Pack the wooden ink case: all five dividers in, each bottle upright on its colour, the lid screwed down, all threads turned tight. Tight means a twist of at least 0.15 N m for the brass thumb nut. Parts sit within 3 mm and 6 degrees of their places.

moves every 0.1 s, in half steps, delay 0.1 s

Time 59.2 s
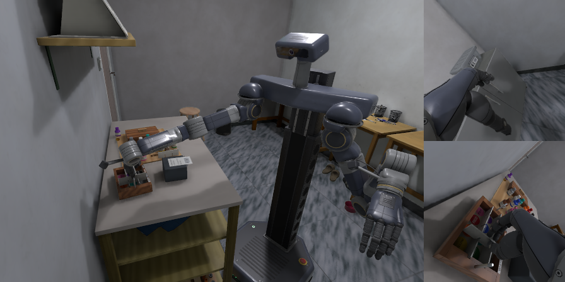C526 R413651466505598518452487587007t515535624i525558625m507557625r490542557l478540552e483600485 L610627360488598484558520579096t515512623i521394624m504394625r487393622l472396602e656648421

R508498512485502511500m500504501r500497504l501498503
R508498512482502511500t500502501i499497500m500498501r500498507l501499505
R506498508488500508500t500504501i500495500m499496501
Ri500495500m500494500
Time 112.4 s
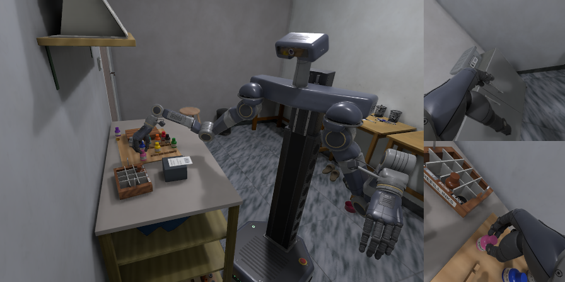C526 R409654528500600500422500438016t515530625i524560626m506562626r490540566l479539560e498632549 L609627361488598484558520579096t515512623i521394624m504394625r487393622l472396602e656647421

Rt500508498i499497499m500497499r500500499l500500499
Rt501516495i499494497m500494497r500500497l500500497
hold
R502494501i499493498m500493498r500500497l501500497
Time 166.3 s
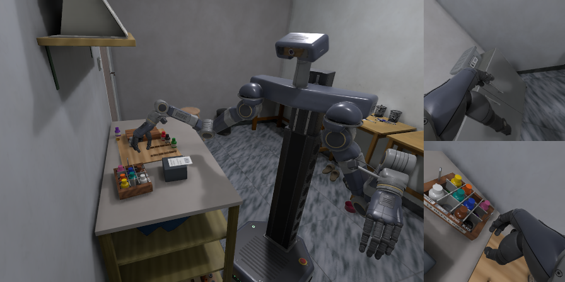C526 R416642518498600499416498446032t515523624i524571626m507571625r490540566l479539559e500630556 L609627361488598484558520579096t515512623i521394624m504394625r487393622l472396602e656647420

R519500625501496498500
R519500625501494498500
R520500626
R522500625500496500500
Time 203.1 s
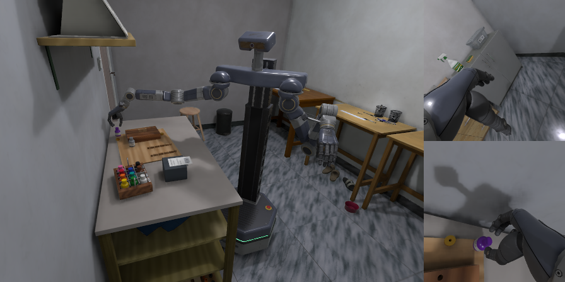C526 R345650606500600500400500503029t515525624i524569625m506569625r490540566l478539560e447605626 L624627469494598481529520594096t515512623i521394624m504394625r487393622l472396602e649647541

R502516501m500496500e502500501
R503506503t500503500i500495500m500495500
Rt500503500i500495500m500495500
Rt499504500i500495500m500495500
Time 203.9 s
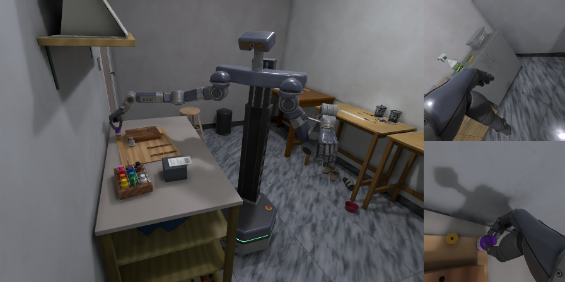C526 R345654606500600500400500503016t515528625i524559626m506561626r490540566l478539560e447605626 L624627469494598481529520594096t515512623i521394624m504394625r487393622l472396602e649647541

Rt502518495i498495498m499492497r500500497l501500497
R502494501t501516496
R501480498i499492497m500492496r500500497l501500497
R505466491499496502500m500491496r500500497
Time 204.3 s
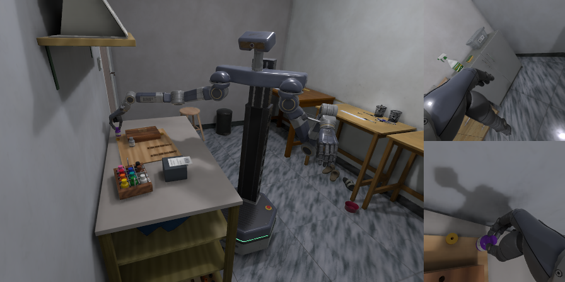C526 R345653606500600500400500503013t515532624i523559626m506560626r490540563l479539557e447605626 L624627469494598481529520594096t515512623i521394624m504394625r487393622l472396602e649647541

R516462472499490502500t501515495l500500498
R529466451500484500500t501516495r500500497l500500498
R538472429500480500500t501517495l500500498
R543478413500474500500r500501497l500501498
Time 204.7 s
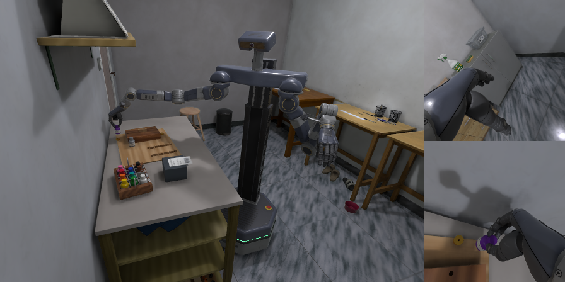C526 R349646598500600500400500494013t515531625i524558625m506560625r491540560l479540554e448605629 L624627470494598481529520594096t515512623i521394624m504394625r487393622l472396602e649647541

R550478400500470500500t501517494i498492497l500501498e500502500
R553476393498468499500t501518494m500490496r499501498
R556476390498466499500t501519493i498491497r499501499l500501499
R559476387500466500500t501520493i498490497m500489496l500501499
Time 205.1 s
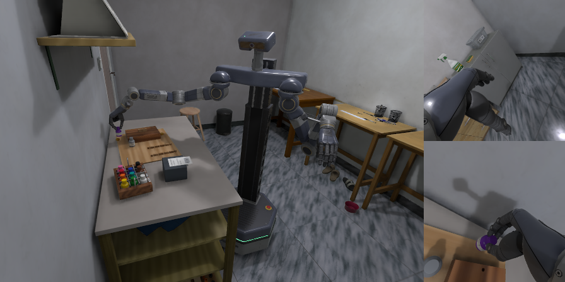C526 R360641576500600500404500472012t515532624i524558625m506560625r490541557l479541552e448606627 L624627469494598481529520594096t515512623i521394624m504394625r487393622l472396602e649647541

R559476387500466500500m499489495r500501499
R556476387500466500500i497490496r500501499e485492466
R554476388498466499500r500501499e482486460
R556476390498466499500e481484455
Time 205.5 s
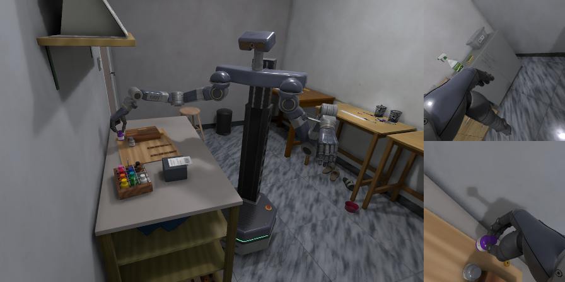C526 R372637551499600500415499448012t515532624i524558625m506560626r490542556l478542551e445605620 L624627469494598481529520594096t515512623i521394624m504394625r487393622l472396602e649648541

R557476388500466500500
R556474387500466500500
R556476387500466500500
R554476388500466500500
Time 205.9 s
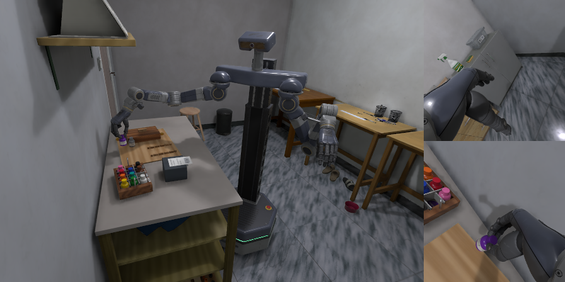C526 R384632526500600500431500428012t515532624i524558625m506560626r490543556l478542551e441602607 L624627469494598481529520594096t515512623i521394624m504394625r487393622l472396602e649647541

R556478390499466502500e492480427
R555482391497466500500e496478425
R551490399498470499500
R545502409500474500500
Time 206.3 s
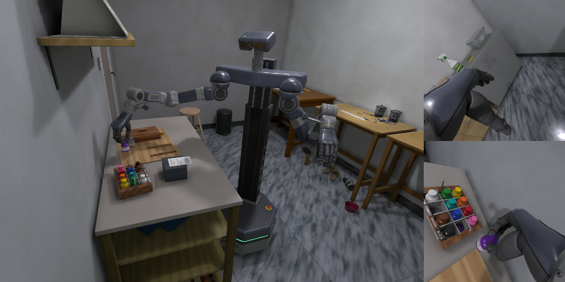C526 R396628502500600500452500413012t515532624i524558625m506560626r490543556l478542551e441598590 L624627469494598481529520594096t515512623i521394624m504394625r487393622l472396602e649648541

R532526435499480502500
R520548465499488502500
R509552487
R504542498
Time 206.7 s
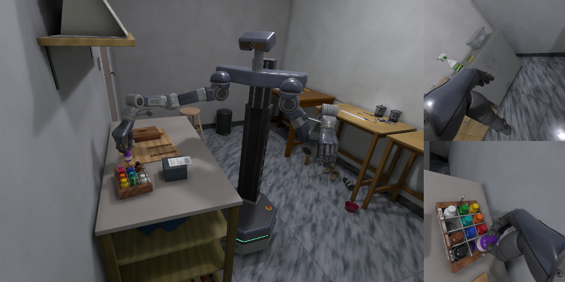C526 R402635489500600500463500407012t515532624i524558625m506560626r490543556l478542551e443602582 L624627469494598481529520594096t515512623i521394624m504394625r487393622l472396602e649647541

R500522503
hold
hold
hold
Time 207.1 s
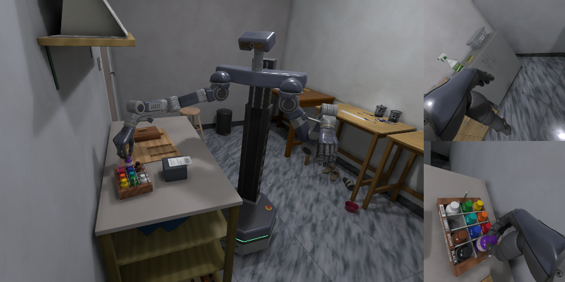C526 R402640489500600500463500407012t515532624i524558625m506560626r490543556l478542551e443604583 L624627469494598481529520594096t515512623i521394624m504394625r487393622l472396602e649647541

R500506503497500500500
R499512504496498499500
R500516503
R502518501
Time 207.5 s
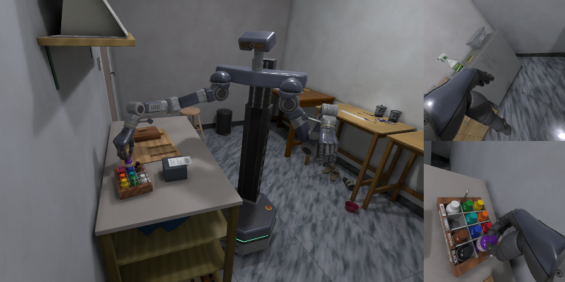C526 R402642489500600498464498407012t515532624i524558625m506560626r490543556l478542551e443606584 L624627469494598481529520594096t515512623i521394624m504394625r487393622l472396602e649647541

R502524501e502506501
R502530501
R500532503
R502530501t500520493
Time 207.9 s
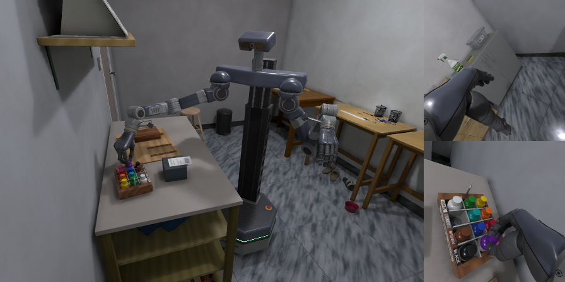C526 R402649489500600498464498407012t515532624i524558625m506560626r490543556l478542551e444608584 L624627469494598481529520594096t515512623i521394624m504394625r487393622l472396602e649648541

R502522501
R502514501
R502506501
R502500501
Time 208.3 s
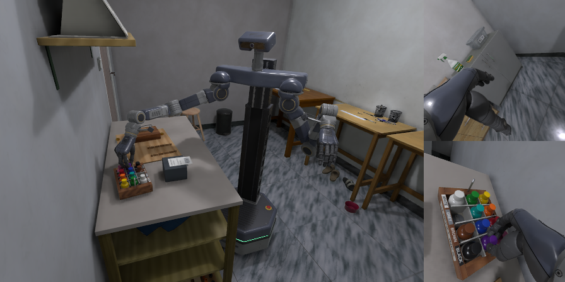C526 R402652489500600498464498407012t514532624i524558625m506560626r490543556l478542551e445610584 L624627469494598481529520594096t515512623i521394624m504394625r487393622l472396602e649647541

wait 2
R502498501t500510497i499495498m500494498
Rt500501500i500500501m500499500
Rt500499500i500502500m500502500
Rt500498500i500503500m500503500
Rt500497499i500504499m500504499
Rt500497500m500504500
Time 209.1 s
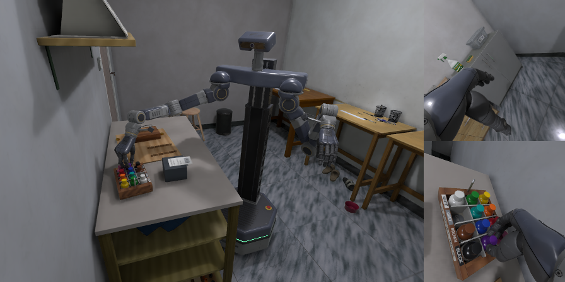C526 R402652489500600498464498407018t514529624i524561625m506563626r490543556l478542551e445610584 L624627469494598481529520594096t515512623i521394624m504394625r487393622l472396602e649648541

Ri500504500m500503500r500499501l500499501
Rt501500500r500497503l501498503
R502486501r500498506l501498505
R502464501i500501500l500500504
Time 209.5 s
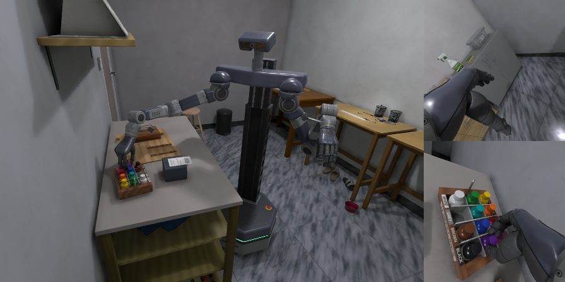C526 R402652489500600498464498407024t515527624i524565625m506566626r490540558l479540553e445610584 L624627469494598481529520594096t515512623i521394624m504394625r487393622l472396602e649648541

R498446511r500500503l500500503
R494438529r500500502
R488450556t500496500i500505500m501504500r500500502l500500502e489484543
R479474588r500500502e492498570
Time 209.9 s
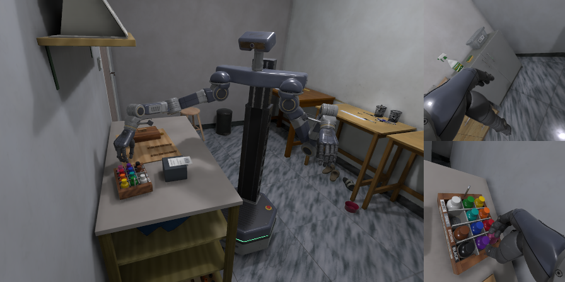C526 R401641493500600498464498407024t515527624i524566625m506566626r490540563l478540557e443606589 L624627469494598481529520594096t515512623i521394624m504394625r487393622l472396602e649647541

R471494613r500500502l500500502e497512582
R468504623501500498500r500500502e506520585
R468506626e511518581
R469506624r500500501e517516578
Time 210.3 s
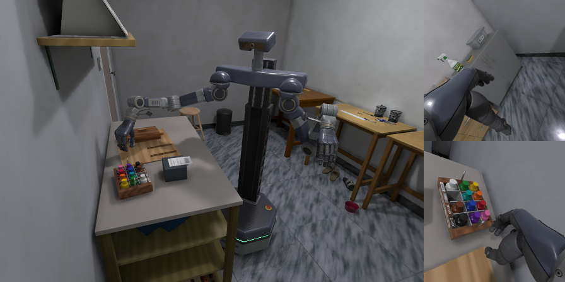C526 R394640517500600498463498407032t515524624i524571625m507570626r490540565l478540559e443609608 L624627470494598481529520594096t515512623i521394624m504394625r487393622l472396602e649647541

R471508625
R469506627503500500500
R470506620
R472506611
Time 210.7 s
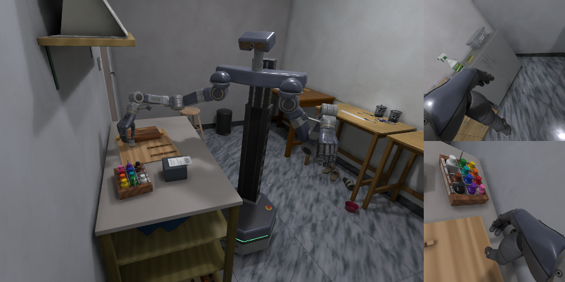C526 R387642545500600499464499407032t515524624i524571625m507570626r490540566l478540559e448612622 L624627469494598481529520594096t515512623i521394624m504394625r487393622l472396602e649647541

R476506598e516498540
R480506584e511494533
R485510563
R490516542
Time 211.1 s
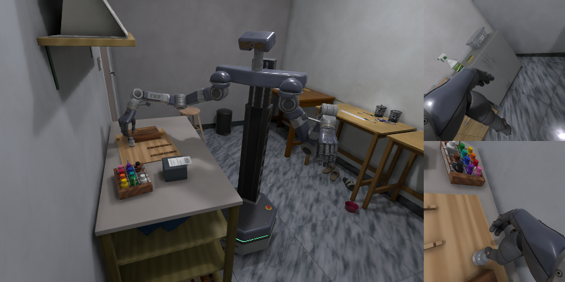C526 R382643565500600499464499407032t515524624i524571625m507570626r490540566l478540559e451613630 L624627469494598481529520594096t515512623i521394624m504394625r487393622l472396602e649648541

R496516523
hold
hold
hold
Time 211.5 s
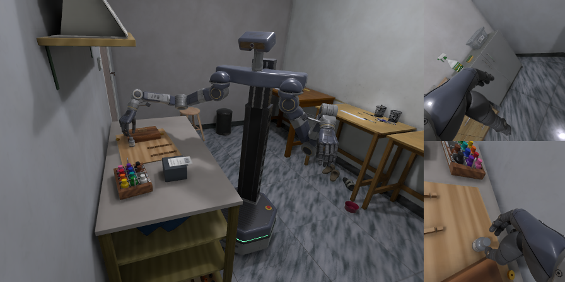C526 R380646569500600499464500407032t515524624i524571625m507570626r490540566l478540559e452614630 L624627469494598481529520594096t515512623i521394624m504394625r487393622l472396602e649647541

R503506500502500501500
R501514498m500499499
R501524498502502501500t501505500i500497500m499496499l501500500
R503530500t500502500m500496500
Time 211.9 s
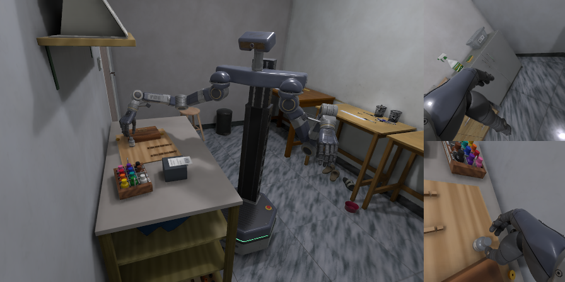C526 R380648568500600500463500407031t515524624i524571625m507569625r490540566l478540559e452615630 L624627469494598481529520594096t515512623i521394624m504394625r487393622l472396602e649647541

R503524503500500500500t500504500i500495500m500496500
R502516501t500503500i500495500m500496500
Rt500503500i500495500m500495500
Rt500503500i500495500m500496500
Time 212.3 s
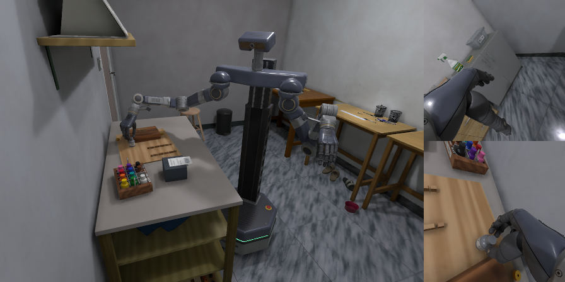C526 R380653568500600500463500407021t515528624i524565625m506564625r490540566l479540559e453617630 L624627469494598481529520594096t515512623i521394624m504394625r487393622l472396602e649647541

Rt500503500i500495500m500495500
Rt500501500i500495500m500499500
Rt500499500i500495500
Rt500502500i500499500m500499500
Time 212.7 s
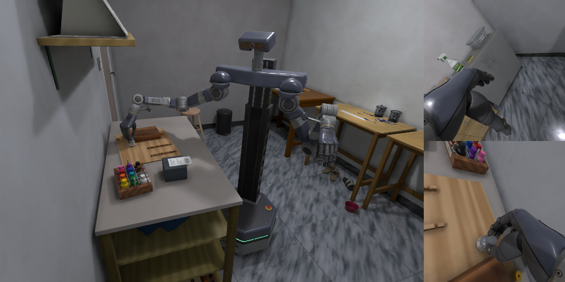C526 R380653568500600500463500407016t515529624i524559626m506561626r490540566l479540559e453617630 L624627469494598481529520594096t515512623i521394624m504394625r487393622l472396602e649647541

Rt501510497i499497498m500495498r500500499l500500499
Rt501517495i498495497m499492497r500500497l500500497
R502496501t501514496m499493497
R503482500t501513496i499493498r500500497l501500498
